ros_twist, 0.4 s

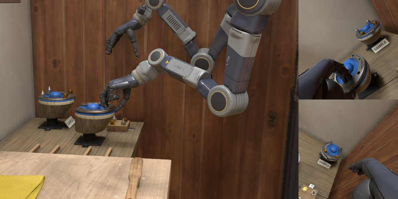R 563 -217 297, 4 4 -100, 100 -2 4, 96, tips 15 -12 123, 21 106 124, 4 106 125, -13 107 122, -28 104 102. L 538 5 130, 26 4 -97, -96 -9 -26, 23, tips 16 -33 124, 23 -71 125, 7 -71 125, -10 -43 56, -22 -42 51. Base. Camera 142 1397 501, 18 -96 -23, -98 -19 2

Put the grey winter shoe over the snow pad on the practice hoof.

right_twist: {linear: {x: 0.000, y: 0.000, z: 0.000}, angular: {x: 0.00, y: 0.00, z: 0.00}}
right_gripper: {position: 0.096}
right_thumb: {thumb_x: 0.000, thumb_y: 0.000, thumb_z: 0.000}
right_index: {index_x: 0.000, index_y: 0.000, index_z: 0.000}
right_middle: {middle_x: 0.000, middle_y: 0.000, middle_z: 0.000}
right_ring: {ring_x: 0.000, ring_y: 0.000, ring_z: 0.000}
right_little: {little_x: 0.000, little_y: 0.000, little_z: 0.000}
left_twist: {linear: {x: 0.001, y: 0.000, z: -0.003}, angular: {x: 0.00, y: 0.02, z: 0.00}}
left_gripper: {position: 0.018}
left_thumb: {thumb_x: -0.008, thumb_y: 0.083, thumb_z: 0.038}
left_index: {index_x: 0.005, index_y: -0.050, index_z: 0.015}
left_middle: {middle_x: 0.003, middle_y: -0.048, middle_z: 0.018}
left_ring: {ring_x: 0.000, ring_y: 0.000, ring_z: 0.000}
left_little: {little_x: 0.000, little_y: 0.000, little_z: 0.000}
cmd_vel: {linear: {x: 0.000, y: 0.000}, angular: {z: 0.000}}
